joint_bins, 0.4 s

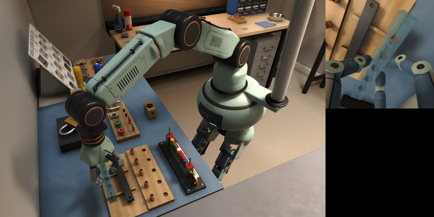R joints -7 48 57 -1 66 22, 634 81 84, 1 0 -100, 97 -25 1, 26, tips 0 -24 146, 16 10 145, -16 11 145. Torso joints 269. Base. Camera 757 540 684, -48 -62 -62, -79 62 -1

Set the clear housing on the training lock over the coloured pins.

121 84 180 127 122 135 20 128 128 128 129 127 128 127 127 128 128 128 128 128
